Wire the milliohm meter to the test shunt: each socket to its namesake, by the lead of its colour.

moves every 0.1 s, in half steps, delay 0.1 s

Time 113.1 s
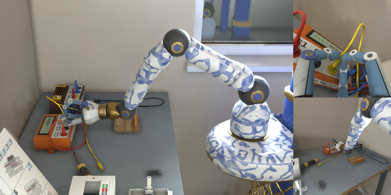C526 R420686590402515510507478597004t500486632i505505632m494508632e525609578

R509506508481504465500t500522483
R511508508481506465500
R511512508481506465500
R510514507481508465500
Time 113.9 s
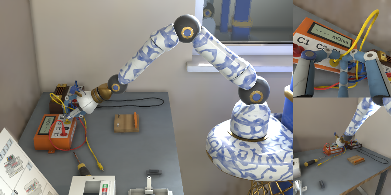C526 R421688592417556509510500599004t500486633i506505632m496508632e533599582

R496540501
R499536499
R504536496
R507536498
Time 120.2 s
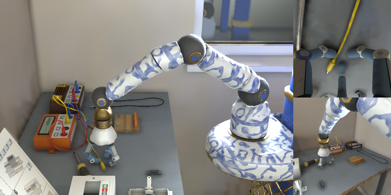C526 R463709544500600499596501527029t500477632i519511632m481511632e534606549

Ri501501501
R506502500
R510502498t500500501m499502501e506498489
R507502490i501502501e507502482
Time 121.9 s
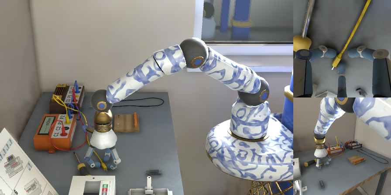C526 R464708538500600500594500535031t500477633i520512634m479511634e535608545

R500508500i500499500
R500508500
R500508500
hold
Ri500500501m500501501
Rt500502500i497499500m502500500
R499506499t500505500i495498500m504499500
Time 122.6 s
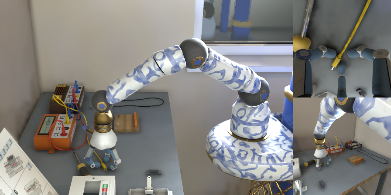C526 R464709538500600500594500535030t500477632i520511632m479511632e535608545

hold
Ri496498501m504498501
Rt500503501i497498501m503498501
Ri496498501m503498501
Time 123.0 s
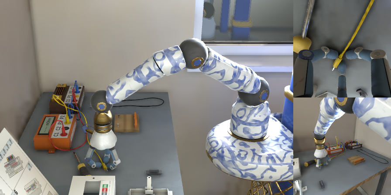C526 R464709538500600500594500535021t500482632i515509632m483510632e535608544

R500506500t500499501i496498501m504498501
Ri496498500m499500500
Ri496497500
Ri496497500
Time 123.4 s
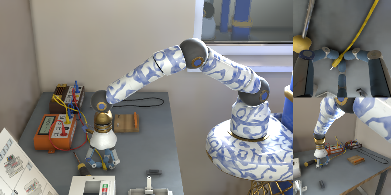C526 R464709538500600500594500535015t500483632i511506632m486508632e535608545

Rt500499501i501500501m499500501
Rt500502499i498499498m503498499
Rt500505498i495497496m507496497
Rt500507497i493496495m509495495
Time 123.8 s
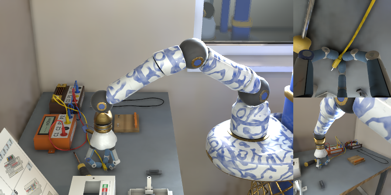C526 R464709538500600500594500535013t500483632i508505631m485509632e535608545

hold
Rt500505498i495496497m505496497
R501502499t500505498
hold
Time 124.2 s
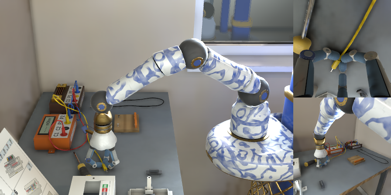C526 R463709538500600500594500535005t500485630i504504629m491507629e534608544

Rt500506498m505496497
hold
hold
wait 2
R501494499
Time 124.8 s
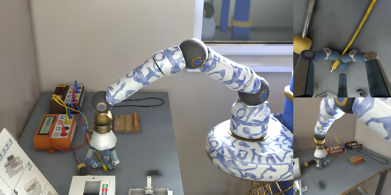C526 R463709537500600500594500535004t500486631i504504630m491507630e535608544

R501484499
R500472500t500505498i496496497m504496498
R500466503t500504498i497497498m503496498
R500476503
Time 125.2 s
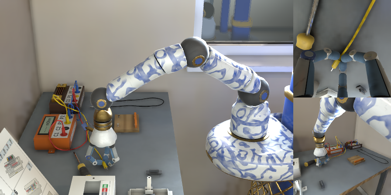C526 R464705537500600500594500535004t500486632i504504630m491507630e535607545

R500490500t500505498
R500498500
hold
hold
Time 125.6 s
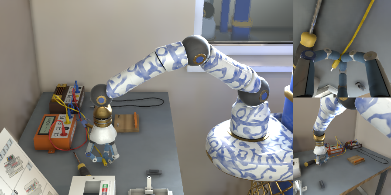C526 R464703537500600500594500535005t500486632i504504631m491507631e536606545

R497482511t500506497i495496496m505495497
R493460524500498500500t500509495i491494493m509493494
R491434538500484500500t500510494i491493492m509493493
R488418550500466500500i490493492m509493492
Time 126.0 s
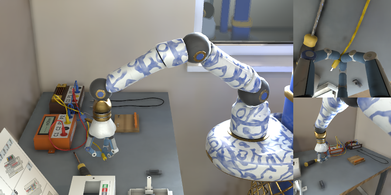C526 R463698541500600500593500537003t500486632i504503631m492507631e537604546

R485404561500448500500t500510494
R484400571500436500500t500511493i489492491m511492491
R480406584500428500500t500513492i488491489m513491490
R477420595503428503500t500514491i486490487m514490488
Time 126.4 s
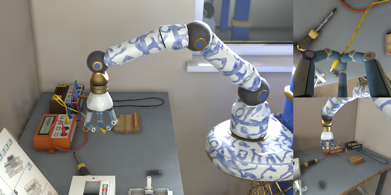C526 R460678554499600500572501569003t500487632i503503631m492507631e539597556

R476440608509430517500
R476458613516436532500t500512492i487491488m513490489
R478478618525448541500t500513491i486490487m514490488
R475494621529464545500t500514490i486490486m515489487
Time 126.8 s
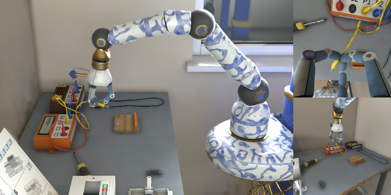C526 R454667577483598505531501595002t500487632i503503631m492507631e543591567

R475502621530488549500
R476504622529510556500i485490486
R476506619526522559500
R475508618526520559500
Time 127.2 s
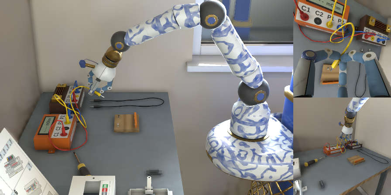C526 R448667603450584523528491596002t500487632i503503631m492507631e551584571

R476508611526506553500
R479508602525490549500
R483510598520474545500e477512581
R483508592515460542500e476520613
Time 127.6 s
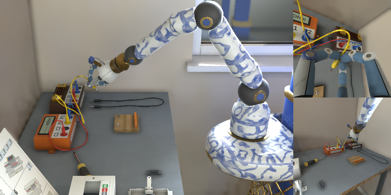C526 R442667626424555534532486594002t500487632i503503631m492507631e549585572

R479508585509450539500
R474514584506444540500
R461526583501440540500
R451538573496438535500
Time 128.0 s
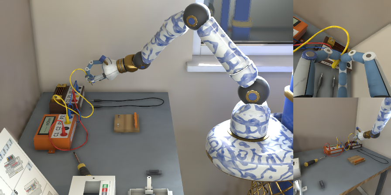C526 R436668643405529507503483599002t500487632i503503631m492507631e543592597

R445550542495446526500
R446552509495458517500
R455542489496476510500
R467530488497490506500
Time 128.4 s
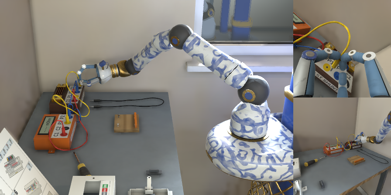C526 R425677649405514474472484595002t500487632i503503631m492507631e533618620

R483516492499496501500t500513492i487491488m513490489
Rt500512493i488492490m511491491
Rt500511494i490493491m510492492
Rt500511493m510492491
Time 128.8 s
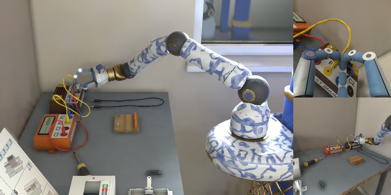C526 R422680648405512471469484594002t500487633i503503632m492507632e530626621

R500502497i489492490
R503508494
R504512493
R501514496
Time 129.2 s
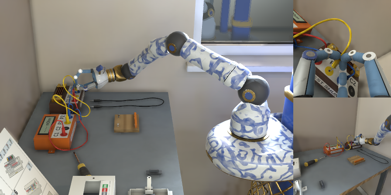C526 R422681647405512471469484594002t500487633i503504632m492507632e530626621

R496514499
R493512502
R493510502
R496508501
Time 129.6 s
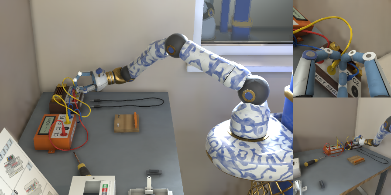C526 R421683647405512471469484594002t500487633i503504632m492507632e529628622

R500508500
hold
Rt500512491i488491488m512491489
Rt500514491i486490487m513490488
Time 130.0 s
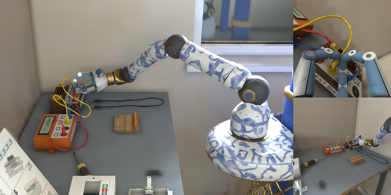C526 R421684647405512471469484594002t500487633i503504632m493507632e529629622

Rt500515490i485489485m515489486
R501504501
R500496500
R499488501499502501500
R501480504490512502500t500513491i486490487m513490488
R507478510482524502500t500511493i489492490m510491491
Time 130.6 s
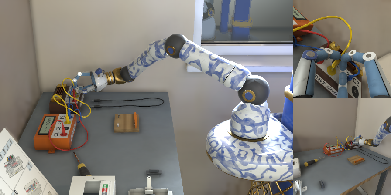C526 R421683647405512471470484594002t500488633i503504632m493507632e529628622

R511482511479528502500
R510488513480528500500e505466483
R504494507486518500500
R501498501
